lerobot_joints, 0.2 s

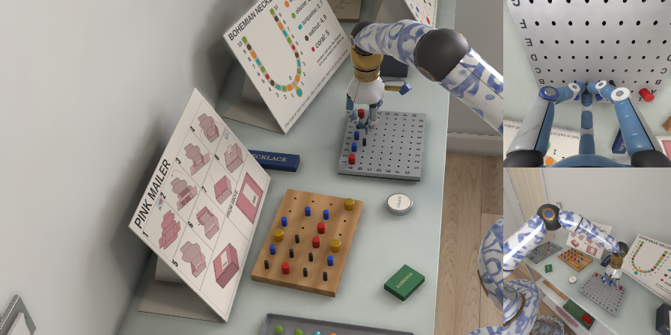R joints 29 50 -42 82 35 60 -120, 369 -447 869, -1 -1 -100, 74 67 -2, 4, tips 0 -11 146, 7 4 146, -9 4 146. Torso joints 497. Camera 641 924 2017, 1 -74 -67, -99 7 -10
{"j1.pos": 29.2, "j2.pos": 50.5, "j3.pos": -41.9, "j4.pos": 82.3, "j5.pos": 35.4, "j6.pos": 60.3, "j7.pos": -120.2, "grip.pos": 2, "thumb_x.pos": 0.0, "thumb_y.pos": -11.1, "thumb_z.pos": 145.9, "index_x.pos": 7.3, "index_y.pos": 4.2, "index_z.pos": 146.1, "middle_x.pos": -8.8, "middle_y.pos": 4.5, "middle_z.pos": 146.1, "t1.pos": 497.3}

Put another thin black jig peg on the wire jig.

{"j1.pos": 29.2, "j2.pos": 50.6, "j3.pos": -41.7, "j4.pos": 82.7, "j5.pos": 35.5, "j6.pos": 59.8, "j7.pos": -120.3, "grip.pos": 0, "thumb_x.pos": 0.0, "thumb_y.pos": -1.0, "thumb_z.pos": 140.5, "index_x.pos": -4.8, "index_y.pos": -3.6, "index_z.pos": 138.1, "middle_x.pos": 3.4, "middle_y.pos": -3.2, "middle_z.pos": 138.1, "t1.pos": 497.3}
